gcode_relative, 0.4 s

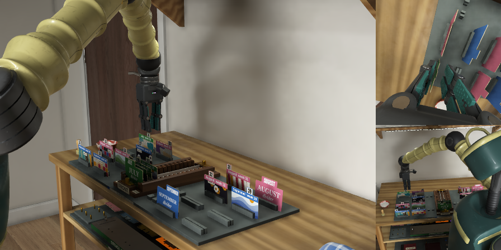R 888 91 114, 0 0 -100, -93 35 0, 24. Camera -486 -1029 541, 80 56 -24, 57 -82 -2

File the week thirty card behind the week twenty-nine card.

G91 G1 X1.3 Y0.0 Z-18.5
